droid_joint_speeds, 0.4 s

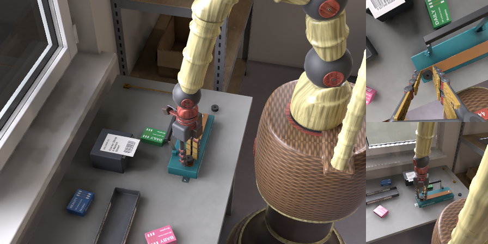R joints -12 13 43 111 0 12 -141, 412 83 824, -1 0 -100, -46 -89 0, 34. Torso joints 261. Camera 233 1126 2098, 13 -68 -72, -99 -17 -1

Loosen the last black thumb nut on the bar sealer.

[0.00, -0.01, 0.01, 0.00, -0.02, 0.00, 2.24, 0.74, 0.000]
